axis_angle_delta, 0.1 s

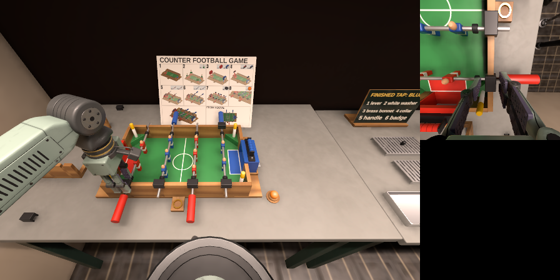R 505 252 97, 1 0 -100, -100 0 -1, 36. Base. Head 0 46. Camera 236 0 549, 69 0 -72, 0 -100 0

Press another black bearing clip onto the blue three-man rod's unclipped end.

position: 0.0 0.0 0.5
base: 0.0 0.0 0.0
head: 0.0 -0.1
